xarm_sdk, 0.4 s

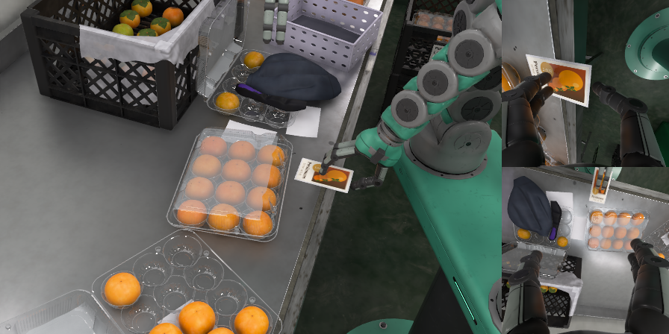R 455 -279 335, 0 0 -100, 23 97 0, 126, tips 0 -75 146, 12 74 147, -12 74 147. L 292 -157 3, 36 -13 -92, -82 43 -38, 59, tips 0 19 145, 12 -57 147, -12 -57 147. Camera 680 653 866, -15 -70 -70, -99 16 5
right.set_servo_cartesian([454.6, -278.6, 334.5, -180.0, 0.0, 166.9])
right.set_gripper_position(850)
right.move_thumb(0.0, -74.9, 145.6)
right.move_index(11.5, 73.6, 146.7)
right.move_middle(-11.5, 73.6, 146.7)
left.set_servo_cartesian([291.7, -157.4, 2.9, -157.6, 2.8, -116.4])
left.set_gripper_position(397)
left.move_thumb(0.0, 18.9, 145.2)
left.move_index(11.5, -57.1, 146.5)
left.move_middle(-11.5, -57.1, 146.6)

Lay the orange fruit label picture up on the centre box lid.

right.set_servo_cartesian([454.6, -278.7, 334.6, -180.0, 0.0, 166.9])
left.set_servo_cartesian([307.4, -165.0, -1.1, -154.2, 2.9, -116.3])
left.set_gripper_position(398)
left.move_thumb(0.0, 19.2, 145.1)
left.move_index(11.5, -57.5, 146.5)
left.move_middle(-11.5, -56.6, 146.5)
